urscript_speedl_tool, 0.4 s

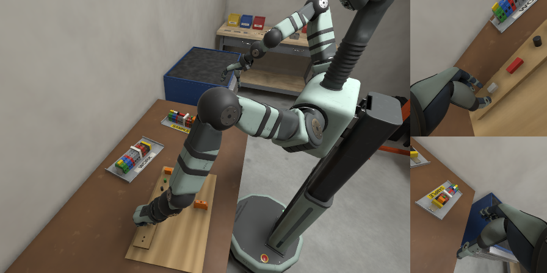R 152 440 887, 0 100 0, -82 0 58, 81, tips 13 -10 103, 18 89 104, 3 89 105, -11 90 102. L -158 660 282, 1 100 -1, 99 -1 -15, 15, tips 13 -20 104, 13 -59 106, 5 -36 62, -8 -33 55. Base. Camera 718, 3 68 74, 100 -5 0

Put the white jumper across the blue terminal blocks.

speedl(in_tool([0.000, 0.000, 0.000, 0.00, 0.00, 0.00]), a=5) # right
rq_move(0) # right
set_thumb([0.000, 0.000, 0.000]) # right
set_index([0.000, 0.000, 0.000]) # right
set_middle([0.000, 0.000, 0.000]) # right
set_ring([0.000, 0.000, 0.000]) # right
speedl(in_tool([0.020, -0.010, 0.014, 0.00, 0.00, 0.02]), a=5) # left
rq_move(215) # left
set_thumb([0.000, -0.005, 0.000]) # left
set_index([0.000, 0.005, 0.000]) # left
set_middle([0.000, 0.000, 0.000]) # left
set_ring([0.000, 0.000, 0.000]) # left
set_base([0.000, 0.000, 0.000])
